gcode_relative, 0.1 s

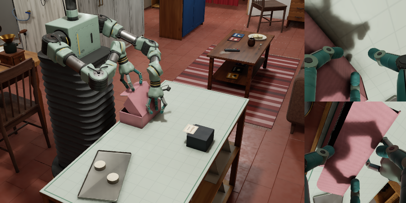R 417 4 197, 34 7 -94, 94 -3 34, 78, tips 0 -47 147, 41 24 146, -40 23 146. L 568 3 71, 11 -14 -99, 99 0 11, 49, tips 0 33 146, 29 -14 147, -28 -17 147. Base. Camera 1350 -1463 1097, -42 76 -50, 88 48 -1

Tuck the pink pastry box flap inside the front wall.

T1 G91 G1 X-0.9 Y-0.1 Z-8.1 A0.1 B-0.8 C-0.1 S78.4
T2 G91 G1 X0.0 Y0.0 Z0.0 A0.0 B0.0 C0.0 S50.7
